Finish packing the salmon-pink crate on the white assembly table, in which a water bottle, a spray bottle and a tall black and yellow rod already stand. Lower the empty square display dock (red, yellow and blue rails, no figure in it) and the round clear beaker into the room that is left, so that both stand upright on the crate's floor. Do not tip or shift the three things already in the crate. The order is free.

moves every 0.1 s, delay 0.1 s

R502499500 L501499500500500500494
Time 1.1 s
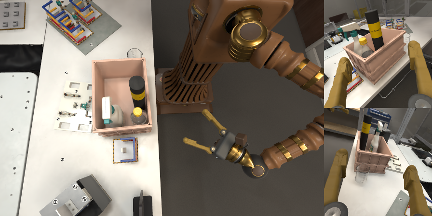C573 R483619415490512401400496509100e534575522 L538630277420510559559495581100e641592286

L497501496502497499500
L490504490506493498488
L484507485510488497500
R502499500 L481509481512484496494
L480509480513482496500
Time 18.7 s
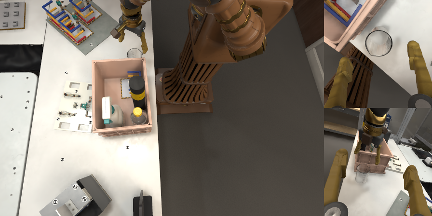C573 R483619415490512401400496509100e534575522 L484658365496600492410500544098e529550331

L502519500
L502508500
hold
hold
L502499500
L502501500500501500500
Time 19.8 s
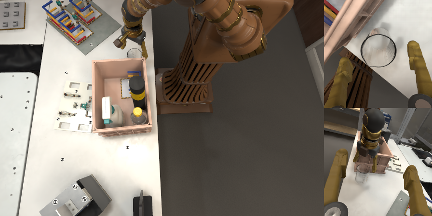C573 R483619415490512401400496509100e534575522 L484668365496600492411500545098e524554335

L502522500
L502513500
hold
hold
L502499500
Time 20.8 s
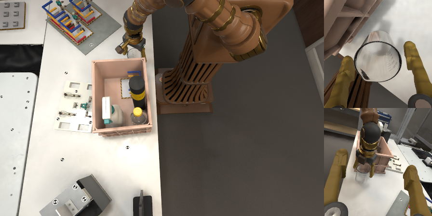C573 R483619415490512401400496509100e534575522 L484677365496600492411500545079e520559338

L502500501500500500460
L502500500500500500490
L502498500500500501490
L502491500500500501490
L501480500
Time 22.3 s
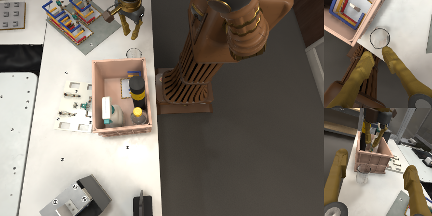C573 R483619415490512401400496509100e534575522 L482634363494600493418499557010e539544322

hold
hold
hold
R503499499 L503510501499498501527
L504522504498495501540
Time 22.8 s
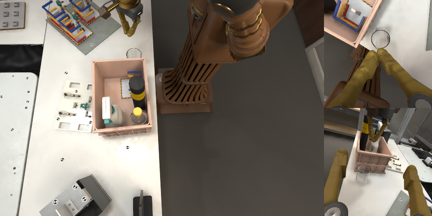C573 R483619415490512401400496509100e534575522 L482631362494600493420499560000e540544319

L505539506496491502540
L505551507495488503540
L505558506495489503540
L504558504496491503540
L503548503498495502531
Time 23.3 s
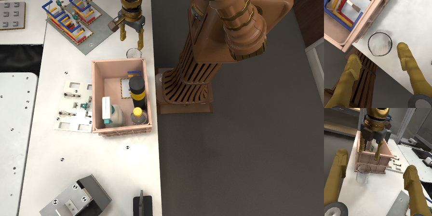C573 R483619415490512401400496509100e534575522 L483651365493599486412501548077e533546330

L503536501
L502520501500499501500
hold
hold
hold
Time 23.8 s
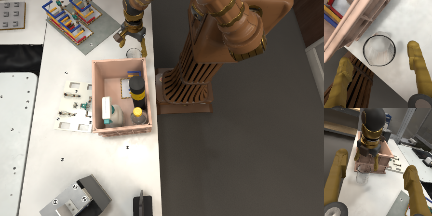C573 R483619415490512401400496509100e534575522 L483664365493598484410500545098e527551338

L502506500
L502515501
L502525501
L501530501
L501528501500501501500
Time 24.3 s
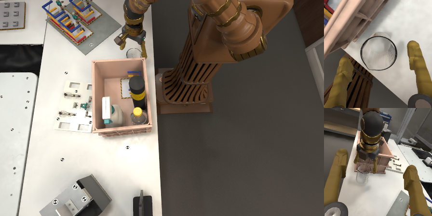C573 R483619415490512401400496509100e534575522 L483669365493598484410500544098e525554340

L502522500
L502512501
hold
hold
hold
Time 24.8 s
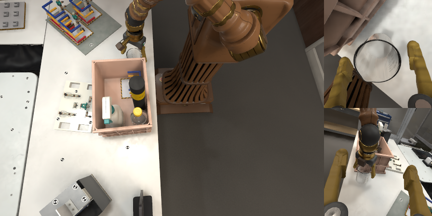C573 R483619415490512401400496509100e534575522 L483677366492598484411500545098e521558345

L502499500500500500460
L502499500500500500460
L502499500501500500460
L502500500501500500460
L502500500500500500490
L502500500500500500490
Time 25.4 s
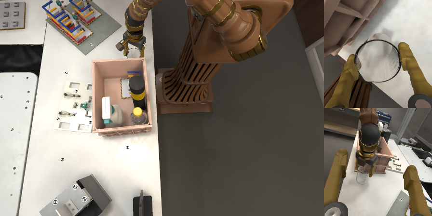C573 R483619415490512401400496509100e534575522 L483677365492599485411500545069e521558344

L502498501500500500490
L502491501
L502481501
L502466500
R502499501 L502453500
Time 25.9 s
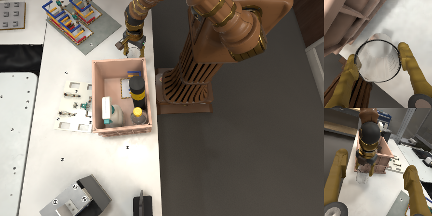C573 R483619415490512401400496509100e534575522 L483674365492599485411500545069e522557343

L501443500
L501438501500501500500
L501437500500503500500
L500437499500506500500
L497439493500511500500
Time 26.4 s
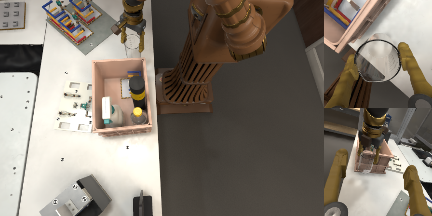C573 R483619415491512401400496509100e534575522 L483651365492599485411499546069e533546333

L493444487500516500500
L487453479500520500500
L482464473500521500500
L477475467499521500500
L476485463499521500500
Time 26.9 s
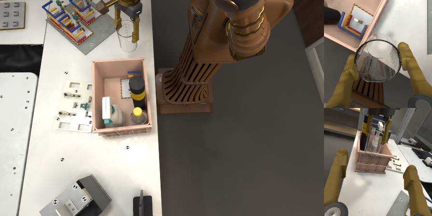C573 R483619415490512401400496509100e534575522 L479628359488599488425499566069e542543319

L474493461499522500500
L474498460500522500500
L473503459500522500500
L473506458500521501500
L474511459499519501500
